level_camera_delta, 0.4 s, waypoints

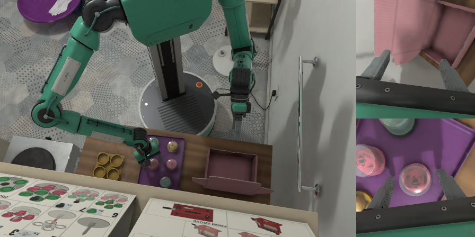R -203 1345 320, 16 94 -30, -88 0 -47, 76. L 161 1065 380, -6 67 -74, 6 74 66, 86. Base. Camera 1380, -6 92 38, 100 6 0

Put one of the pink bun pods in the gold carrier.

R500500500500500500467 L500500500
